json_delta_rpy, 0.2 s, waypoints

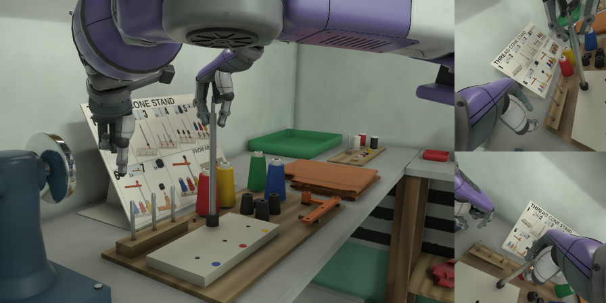R 509 97 251, 1 -1 -100, 100 -10 1, 18, tips 14 31 124, 24 64 126, 6 64 125, -10 41 61. L 576 272 184, 0 0 -100, -77 64 0, 10, tips 15 -29 124, 15 -64 125, 6 -43 75, -10 -40 66. Base. Camera 41 734 360, 55 -81 -21, -82 -57 1

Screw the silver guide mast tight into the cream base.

{"right": {"position": {"x": 1.5, "y": -1.9, "z": -0.5}, "rotation": {"roll": 0.1, "pitch": 0.5, "yaw": 27.5}, "thumb": {"thumb_x": 0.9, "thumb_y": -1.0, "thumb_z": 0.0}, "index": {"index_x": 0.0, "index_y": -0.7, "index_z": 0.2}, "middle": {"middle_x": 0.0, "middle_y": -0.5, "middle_z": -0.1}, "ring": {"ring_x": 0.0, "ring_y": -0.6, "ring_z": 3.7}}, "left": {"position": {"x": 0.0, "y": 0.4, "z": -0.5}, "thumb": {"thumb_x": -0.2, "thumb_y": 0.0, "thumb_z": 0.0}, "index": {"index_x": -0.7, "index_y": 0.0, "index_z": 0.1}, "middle": {"middle_x": -0.1, "middle_y": 0.0, "middle_z": 0.6}, "ring": {"ring_x": 0.0, "ring_y": 0.0, "ring_z": 0.1}}, "base": {"forward": -0.1, "left": 0.0, "turn_left": 0.0}}
